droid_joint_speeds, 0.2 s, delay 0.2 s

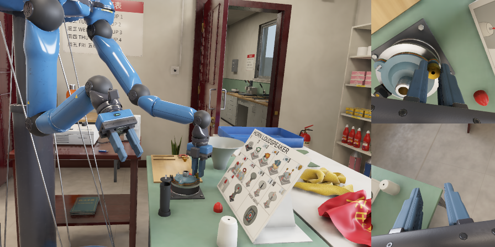R joints 25 -12 135 -10 -78 -160, 431 -421 275, 57 -45 -69, -69 -71 -11, 35. L joints -23 35 49 0 -84 -93, 589 2 83, 0 0 -100, 90 -44 0, 20. Torso joints 747. Base. Camera 641 -1115 493, -10 98 -18, 99 11 5

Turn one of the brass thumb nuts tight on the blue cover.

[0.00, 0.00, 0.00, 0.00, 0.00, 0.00, 0.62, 0.00, 0.00, 0.01, -0.01, 0.00, -2.09, 0.90, 0.000, 0.000, 0.000, 0.00]
